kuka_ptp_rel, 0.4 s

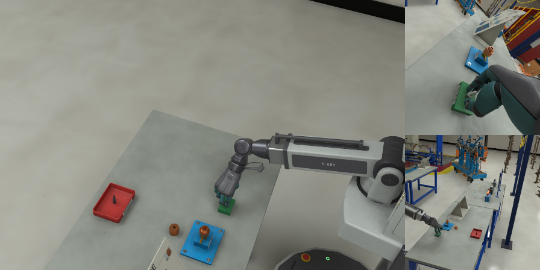R joints -8 74 40 39 -70 -91, 534 184 859, 0 0 -100, 6 100 0, 16, tips 15 32 122, 24 63 123, 6 63 123, -8 31 78, -18 32 70. Torso joints 706. Camera 158 1344 2378, 29 -66 -70, -88 -47 8

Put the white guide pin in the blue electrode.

GRIP(6.0)
SET_thumb({thumb_x 0.2, thumb_y 5.0, thumb_z 0.1})
SET_index({index_x 0.0, index_y -1.8, index_z -0.2})
SET_middle({middle_x 0.0, middle_y -4.7, middle_z 0.0})
